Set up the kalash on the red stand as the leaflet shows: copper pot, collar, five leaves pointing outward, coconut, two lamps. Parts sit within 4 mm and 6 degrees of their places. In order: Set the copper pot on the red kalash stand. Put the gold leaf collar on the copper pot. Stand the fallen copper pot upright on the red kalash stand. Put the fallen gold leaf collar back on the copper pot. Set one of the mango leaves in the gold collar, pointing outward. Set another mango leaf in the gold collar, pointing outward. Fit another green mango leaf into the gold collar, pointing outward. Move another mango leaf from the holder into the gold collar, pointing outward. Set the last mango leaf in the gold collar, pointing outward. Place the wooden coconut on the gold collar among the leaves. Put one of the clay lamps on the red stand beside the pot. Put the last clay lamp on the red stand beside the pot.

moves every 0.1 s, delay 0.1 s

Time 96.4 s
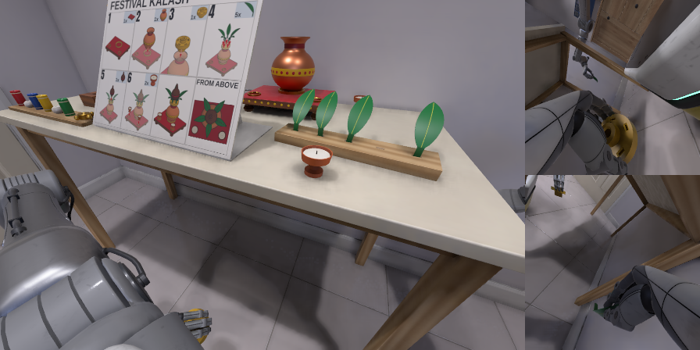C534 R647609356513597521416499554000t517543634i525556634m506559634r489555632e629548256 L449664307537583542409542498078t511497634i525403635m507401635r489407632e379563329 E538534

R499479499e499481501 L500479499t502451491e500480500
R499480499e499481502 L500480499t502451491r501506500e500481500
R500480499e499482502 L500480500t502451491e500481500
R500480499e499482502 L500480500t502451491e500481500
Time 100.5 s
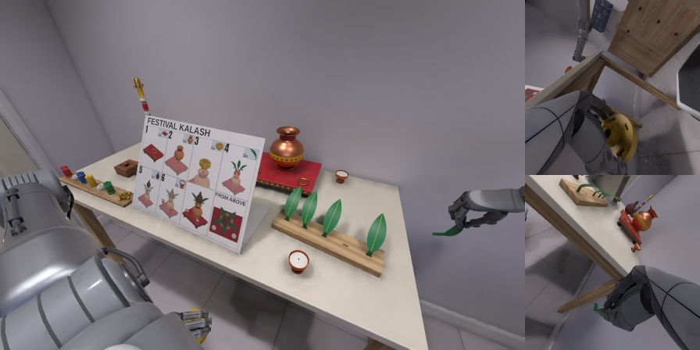C534 R647609356513597521416499554000t517543634i525556634m506559634r489555632e629549256 L449664307537583542409542498078t511497634i525403635m506401635r489407632e379563329 E538534

R500477499e498479503 L500477499t501451490e500478500
R499478498e498479502 L500478499t501451491e499479499
R500483498e498484502 L500483499t501451491e500484500
R500483499e498486502 L500483500t501451491e501484500
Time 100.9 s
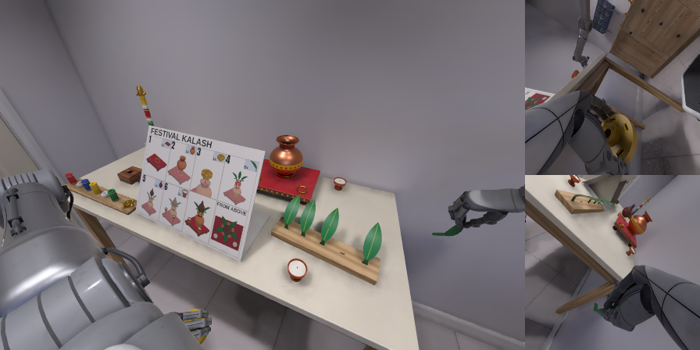C534 R647608356513597521416499554000t517543634i525556634m506559634r489555632e629548256 L449663307537583542409542499078t511497634i525403635m506401635r489407632e379563328 E538534

R500479499e498482502 L500479500t501451490e500480500
R499481499e498483502 L500481499t501451490e501482501
R500481498e498482502 L500481499t500451491e501482500
R500478499e498479503 L500478499t500451491e500479500
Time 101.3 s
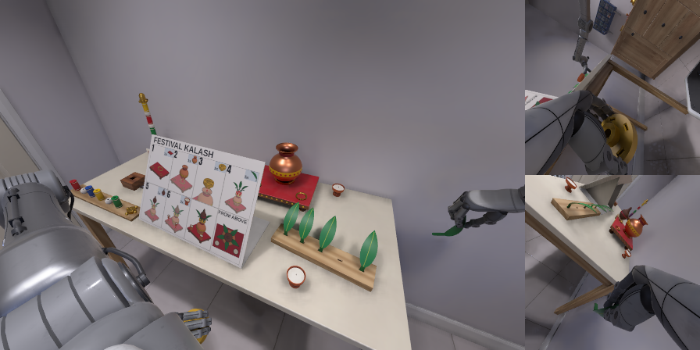C534 R647609356513597521416499554000t517543634i525556634m506559634r489555632e629549256 L449664307537583542409542499078t511497634i525403635m506401635r489407632e379564329 E538534

R500477498e498480502 L500478499t500451491e500479500
R499479498e499482502 L500479499t500451490e500480500
R500480499e498482502 L500480499t500451490e500481500
R500479499e498481503 L500479499t500451490e501481501
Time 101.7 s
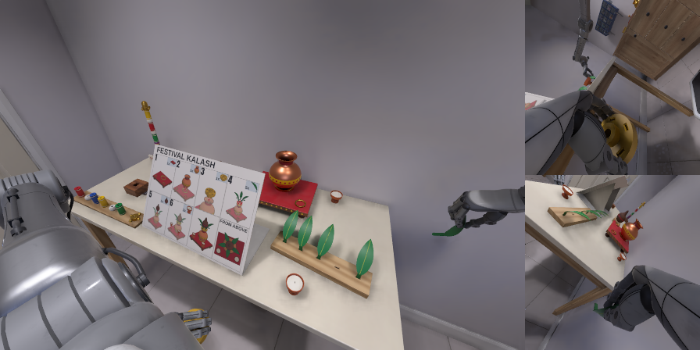C534 R647609356513597521416499554000t517543634i525556634m506559634r489555632e629549256 L449664307537583542409542499078t511497634i525403635m506401635r489407632e379564328 E538534

R500481498e498483502 L500481499t500451491e501483501
R500484498e498486502 L500484499t500451490e500485500
R500486498e498487503 L500485499t500451490e500486499
R500481499e498484503 L500481499t500451490e500482500
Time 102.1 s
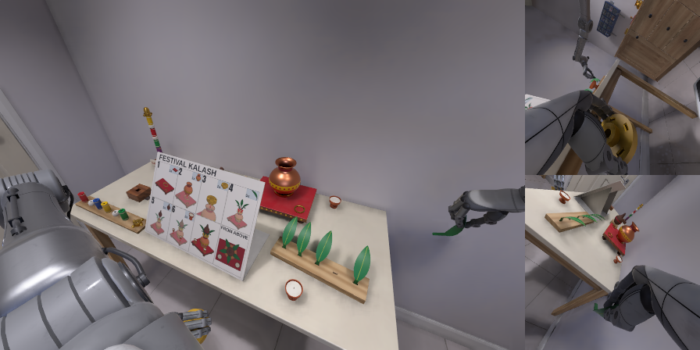C534 R647609356513597521416499554000t517543634i525556634m506559634r489555632e629549256 L449664307537583542409542498078t511497634i525403635m506401635r489407632e379563328 E538534

R499480499e498483502 L500480499t500451490e501482501
R499482498e498484502 L500482499t500451490e501483501
R500481498e498483502 L501481499t500451490e500482500
R500481498e498483503 L500481499t500451490e501483500
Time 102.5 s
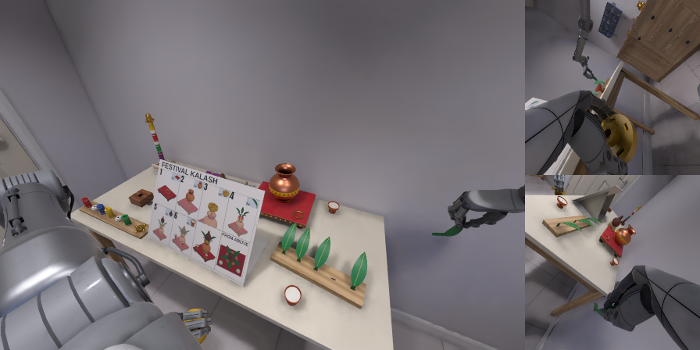C534 R647609356513597521416499554000t517543634i525556634m506559634r489555632e629549256 L449664307537583542409542499078t511497634i525403635m506401635r489407632e379564328 E538534

R500481498e498483503 L500481499t500451490e500482500
R500482499e498485503 L500483499t500451490e500484500
R500483499e498486503 L500483499t500451490e500484500
R500484498e498485503 L500483499t500451490m500516498e501484500
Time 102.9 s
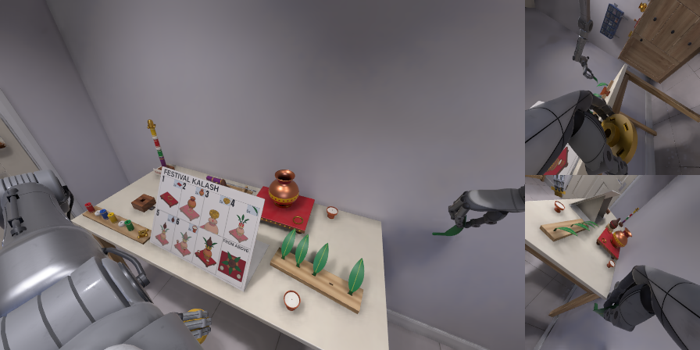C534 R647609356513597521416499554000t517543634i525556634m506559634r489555632e629549256 L449664307537583542409542498078t511497634i525403635m506401635r489407632e379563328 E538534

R500485498e498484503 L500485499t500451490e501485500
R499487498e498486503 L500487499t500451490e501488500
R499491498e498492503 L500491499t500451491e501492501
Re498497503 L500495499t500451491e501496501
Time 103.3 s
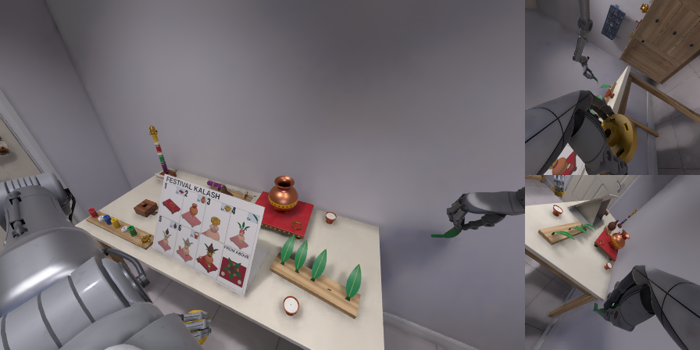C534 R647611356513597521416499554000t517543634i525556634m506559634r489555632e629549256 L449666307537583542409542498078t511497634i525403635m507401635r489407632e379565328 E538534

Lt500451491
Lt499451491
Lt499451491
Lt499451491
Lt499451491
L508493499500500497500t499451491
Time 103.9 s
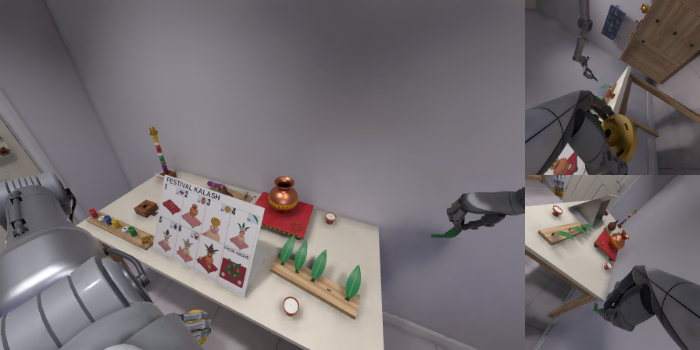C534 R647611356513597521416499554000t517543634i525556634m506559634r489555632e629549256 L449666307537583542409542499078t511497634i525403635m507401635r489407632e379564328 E538534

L519486500500501494500t499451491
L532479502500502490500t499451491
L542472503500502486500t499451491
L548468503501503484500t499451491
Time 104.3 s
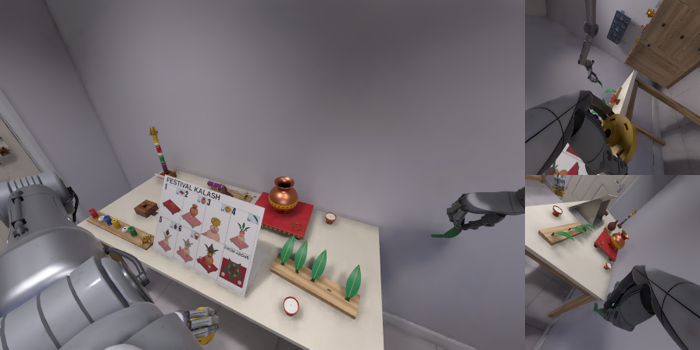C534 R647611356513597521416499554000t517543634i525556634m506559634r489555632e629549256 L457661308545579541413549500078t511497634i525403635m507401635r489407632e380565329 E538534

L550467503501503483500t499451491
L550467505501503484500t499451491
L549467506501503485500t499451491
L549466511501502487500t499451491
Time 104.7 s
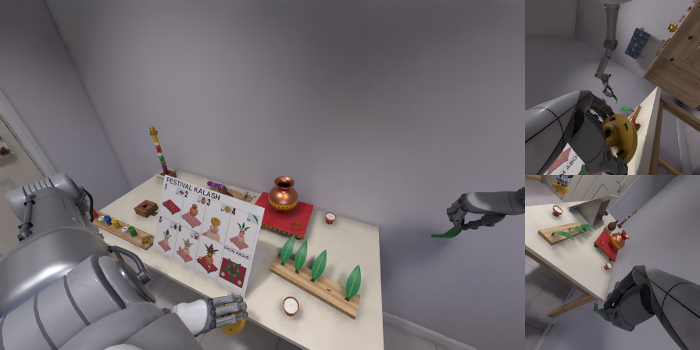C534 R647611356513597521416499554000t517543634i525556634m506559634r489555632e629549256 L479646310564566540427568504078t511497634i525403635m507401635r489407632e384569333 E538534

L547465517502501490500t499451491
L544465524502500494500t499451491e517498516
L542465529502498498500t499451491e516492517
L538466535502497502500t499451491e514486515
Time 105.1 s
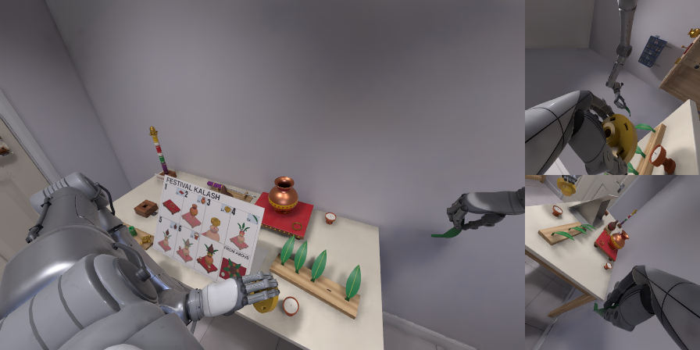C534 R647611356513597521416499554000t517543634i525556634m506559634r489555632e629549256 L500632318573556540438578506078t511497634i525403635m507401635r489407632e390571338 E538534

L534468539503497505500t499451491e512481514
L531468543503496508500t499451491e510477513
L529468546503495510500t499451491e511475513
L527469547503494510500t499451491e513477513
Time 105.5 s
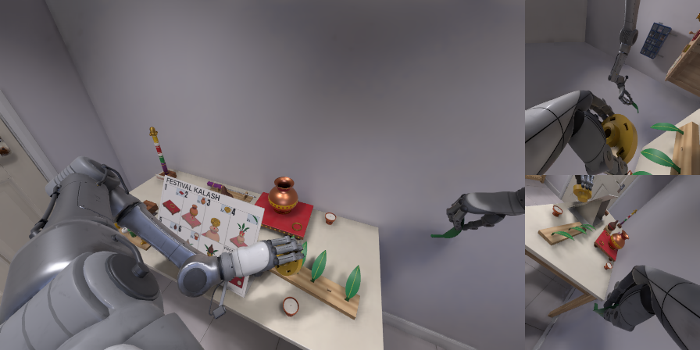C534 R647611356513597521416499554000t517543634i525556634m506559634r489555632e629549255 L515618335567559544432573505078t511497634i525403635m507401635r489407632e395564345 E538534

L526469547503494510500t499451491e515478513
L525471550501493512500t499451491e518478514
Re498502504 L522474553499491513500t499451491e521477515
Re497503503 L516478556496487513500t499451491e523475514
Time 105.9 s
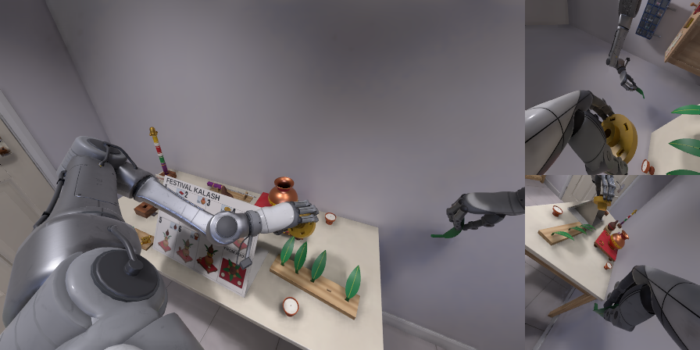C534 R647611356513597521416499554000t517543634i525556634m506559634r489555632e629549255 L526607357552569551420560501078t511497634i525403635m507401635r489407632e401554350 E538534

L510482559492483513500t499451491e524472514
L503488561487480513500t499451491
L497493563483477512500t499451491
L491498563480475510500t499451491
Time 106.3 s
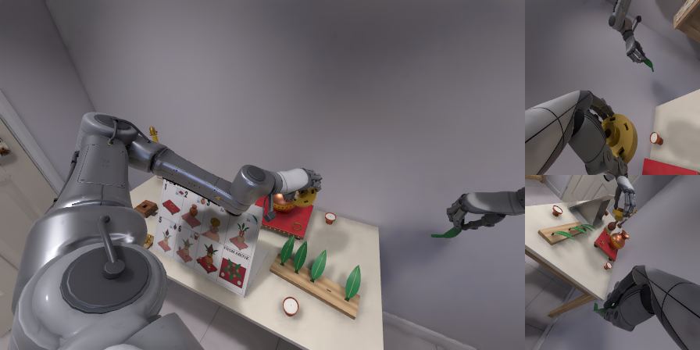C534 R647611356513597521416499554000t517543634i525556634m506559634r489555632e629549255 L530600382526583549413542475078t511497634i525403635m507401635r489407632e410541355 E538534

L487501562479474508500t499451491
L484503562478473505500t499451491
L483504560477473503500t499451491
L486507546482479501500t499451491e528492509
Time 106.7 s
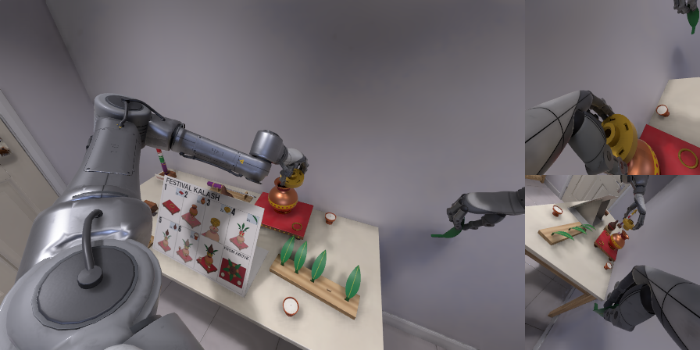C534 R646611356513597521416499554000t517543634i525556634m506559634r489555632e629549255 L524602408502597523426517435078t511497634i525403635m507401635r489407632e420533359 E538534

L491511528490487500500t499451491
L494509513497493500500t498451491
L497504504t498451491
Lt498451491
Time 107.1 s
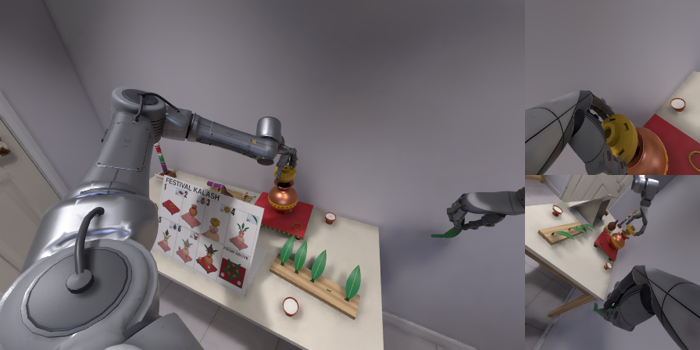C534 R646611356513597521416499554000t517543634i525556634m506559634r489555632e629549254 L520606421499600504442502419078t511497634i525403635m507401635r489407632e427531361 E538534

Lt498451491i498529498
Lt498451491
Lt498451491
Lt498451490i498529497
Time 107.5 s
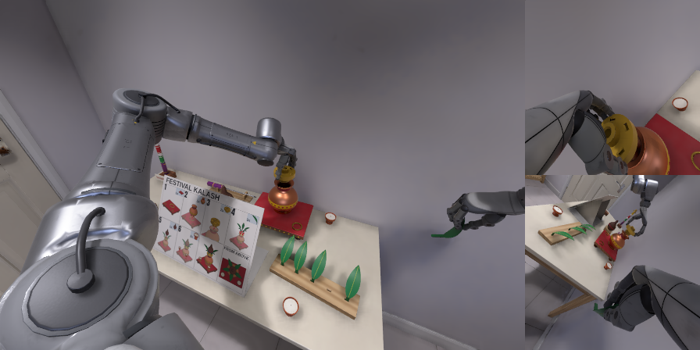C534 R646611356513597521416499554000t517543634i525556634m506559634r489555632e629549255 L520607422498600505442503418078t511497634i525403636m507401635r489407632e428532362 E538534

L499498498t498451490
Lt498451490
L500498498t498451490
Lt498451490
Lt498451490
L501500499499500500500t498451490
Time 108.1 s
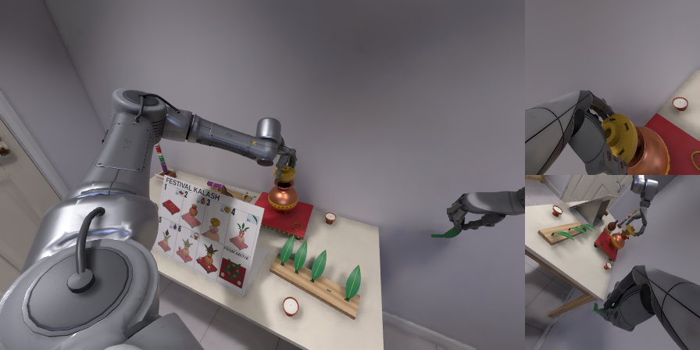C534 R646611356513597521416499554000t517543634i525556634m506559634r489555632e629549255 L520606422498600505442503418078t511497634i525403636m507401635r489407632e427532361 E538534

L501504499t498451490
L502509499t498451490
L501512498t498451490
L501512498t498451490
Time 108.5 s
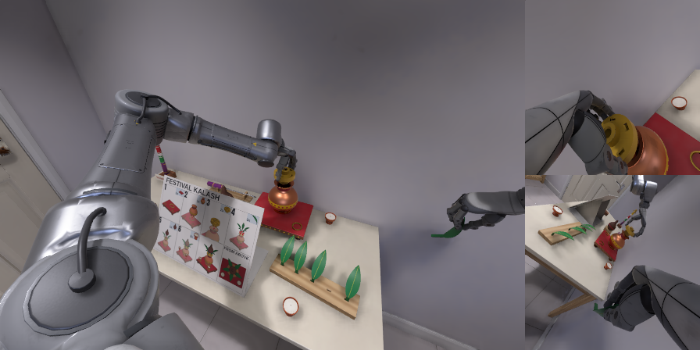C534 R646611356513597521416499554000t517543634i525556634m506559634r489555632e629549255 L521609422498600504442502418078t511497634i525403636m507401635r489407632e428533362 E538534

L500513498t498451490
L500511498t498451490
L500505498t498451490
Lt498451490
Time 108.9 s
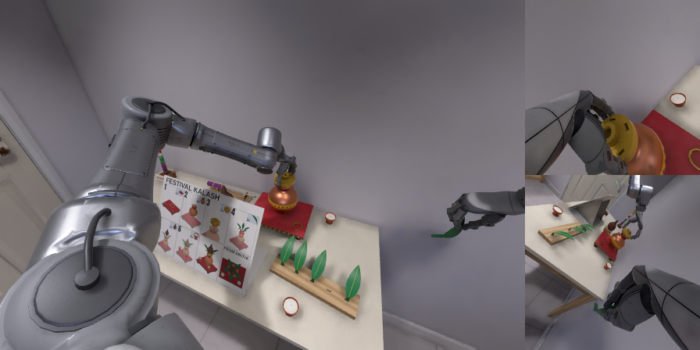C534 R646611356513597521416499554000t517543634i525556634m506559634r489555632e629549255 L521615422498600504442502418078t511497634i525403636m507401635r489407632e429536363 E538534

Lt498451490
Lt498451490
Lt498451490r502508499
Lt498451490
L500499499t498451490r501507500
L500500499t498457494i498526498m499514499r501506500
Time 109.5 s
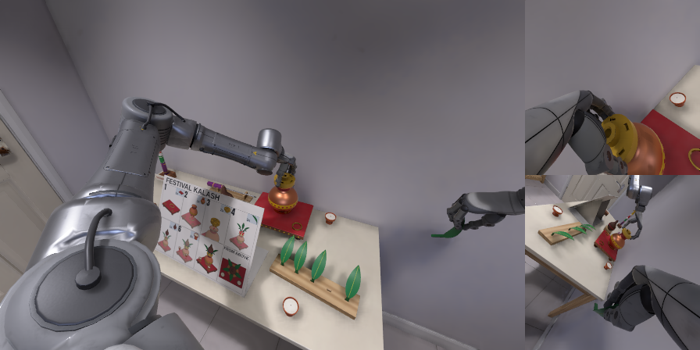C534 R646611356513597521416499554000t517543634i525556634m506559634r489555632e629549255 L521615422498600504442502418078t511497634i525403636m507401635r490407631e429537363 E538534

L500501499t498480499i499512500m500506500r500503500
Lt500501500i500499500m500500501r500500499
Lm500499500r500499500
Li500499500
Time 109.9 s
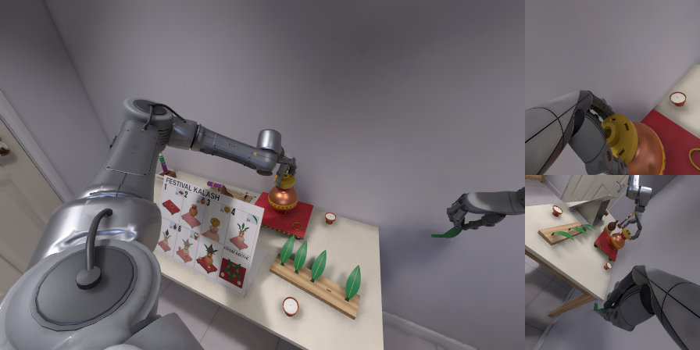C534 R646611356513597521416499554000t517543634i525556634m506559634r489555632e629549255 L521616422499600504442502418080t511498634i525403636m507400635r489407631e429537363 E538534

Lt500499500i500499500m500499499r500499500
Lt500501500i500498500m500498500r500498500
Lt499504500i500494500m500494500r500494500
Lt499508500i499491500m500492500r500488500
Lt499508500i499491500m499490500r500488500
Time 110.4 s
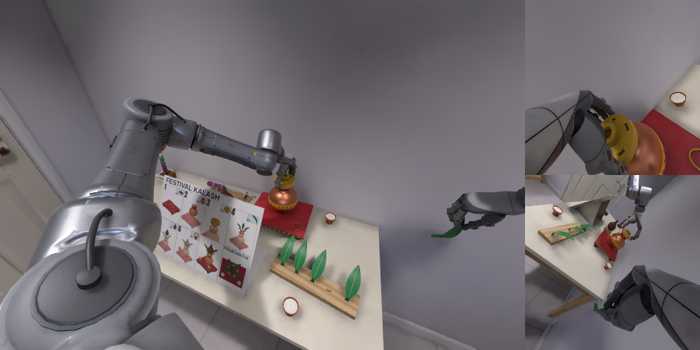C534 R646611356513597521416499554000t517543634i525556634m506559634r489555632e629549255 L521616422499600504442502418090t510503633i526397636m507395635r489401631e429537363 E538534

Li499494500m499494500r500490500
Lt500501500i500498500
Lt500496501i500501500m500501500r499499500
Lt500487503i500506502m500504501
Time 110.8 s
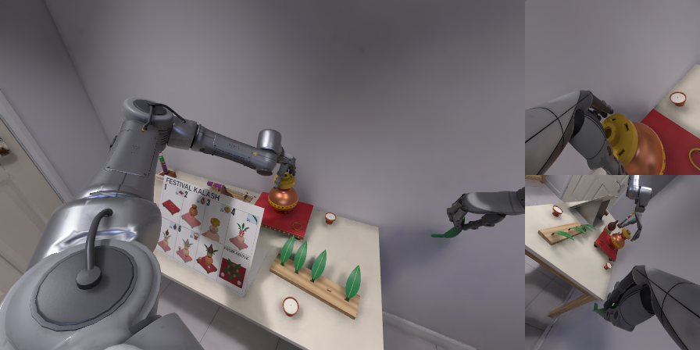C534 R646611356513597521416499554000t517543634i525556634m506559634r489555632e629549255 L521616422498600504442502418104t509509633i525390636m506388635r489389632e429537363 E538534

Lt500498500i500501500m500503500
Lt500495501i500502501
Lt499487501i500507501m500503500
Lt499504499i500499499m500500499
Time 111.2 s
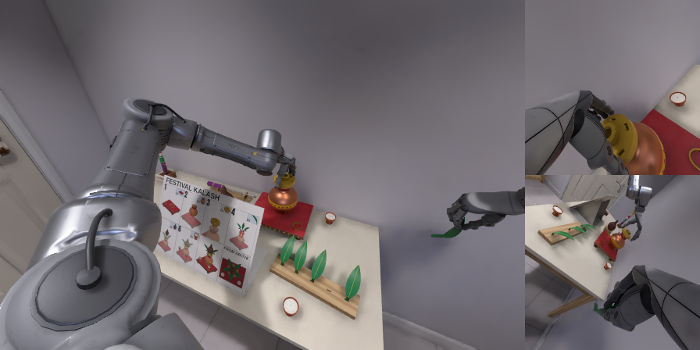C534 R646611356513597521416499554000t517543634i525556634m506559634r489555632e629549255 L521616422498600504442502418094t510502635i525393636m506391635r488390631e429537363 E538534

Lm500500499
Lt498512497m500499500
Lt499504499
R500500494 L500494498
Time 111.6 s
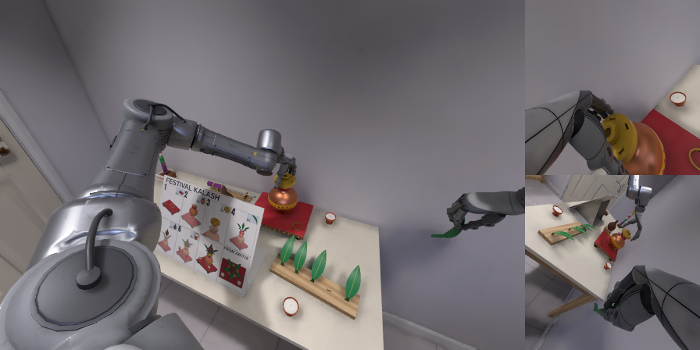C534 R646611356513597521416499554000t517543634i525556634m506559634r489555632e629549255 L521616422498600504442502418099t509507634i525392635m506391635r488390631e429537363 E538534

R501503484501502500500 L500482497500501499500t500499500
R502508472502503501500 L500469497
R503512459502504501500 L501460496e500482497
R503514453502504502500 L501459496e502480497
